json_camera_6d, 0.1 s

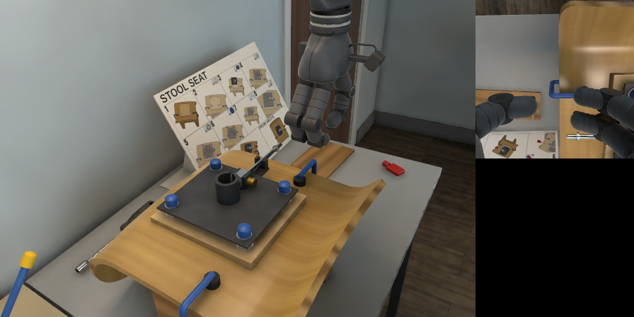R 148 -43 707, 6 84 53, -63 45 -64, 38, tips 0 -31 159, 15 29 160, -15 29 160. Base. Camera 625, -7 -84 -54
{"arm": {"position": [0.148, -0.043, 0.707], "rotation": [0.778, 0.294, -0.555, -0.625, 0.449, -0.638], "gripper": 0.038, "thumb": [0.000, -0.031, 0.159], "index": [0.015, 0.029, 0.160], "middle": [-0.015, 0.029, 0.160]}, "base": [0.000, 0.000, 0.000]}

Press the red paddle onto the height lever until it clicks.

{"arm": {"position": [0.186, -0.066, 0.739], "rotation": [0.756, 0.314, -0.574, -0.651, 0.448, -0.613], "gripper": 0.038, "thumb": [0.000, -0.031, 0.159], "index": [0.015, 0.030, 0.160], "middle": [-0.015, 0.030, 0.160]}, "base": [0.000, 0.000, 0.000]}
